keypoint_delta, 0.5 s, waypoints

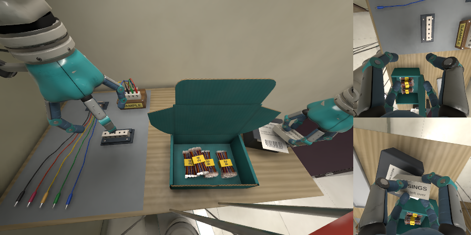R 356 313 179, -10 99 7, -53 1 -85, 41, tips 0 -20 119, 33 0 123, 0 34 122, -16 0 118. L -159 195 152, -1 100 0, -71 -1 71, 73, tips 0 43 123, 43 0 124, 0 -43 124, -44 0 123. Base. Head -17 53. Camera 438, 0 80 60, 100 0 0

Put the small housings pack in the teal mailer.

R414503429492501488508501514t500500501i481500494m500481494r500500500 L500500500497500503503500496t500500500i500500500m500500500r500500500
